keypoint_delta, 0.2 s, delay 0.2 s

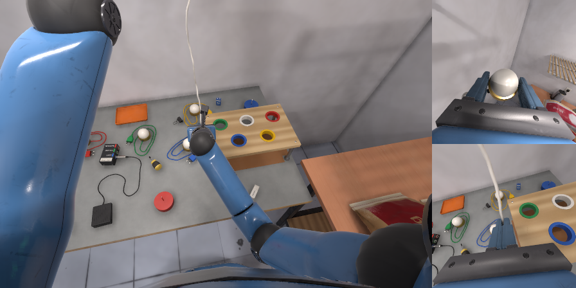R -59 644 531, -8 61 79, 99 1 10, 3. L 8 -108 566, 74 23 63, 65 0 -76, 61. Base. Head -8 55. Camera 1733, 0 82 57, 100 0 0

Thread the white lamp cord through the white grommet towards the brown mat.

R498499497504499501495499500 L496498495494498507507498492 B527419462 E500500
